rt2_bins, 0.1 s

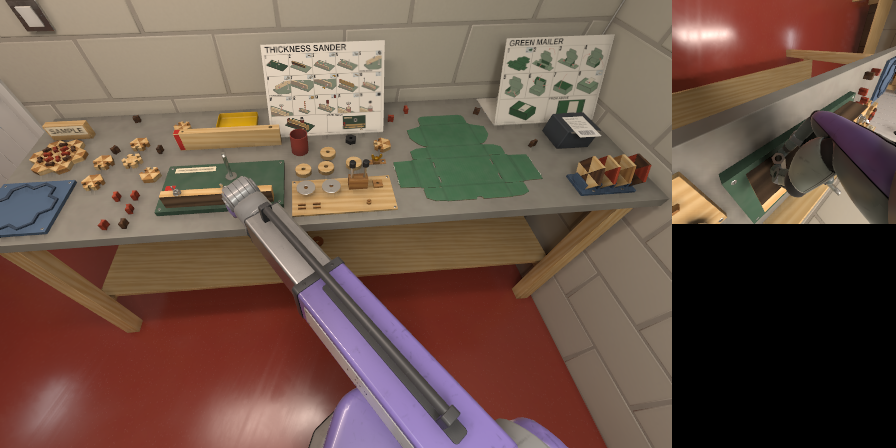R 515 619 46, 84 -1 -55, -34 77 -54, 0, tips 15 33 122, 16 61 122, 6 33 80, -9 30 72, -17 31 64. Base. Camera 26 198 729, 57 20 -80, 33 -94 0

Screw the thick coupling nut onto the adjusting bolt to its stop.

0 128 127 129 143 134 127 255 128 128 128 128 128 128 128 128 127 128 128 127 128 128 128 128 128 128
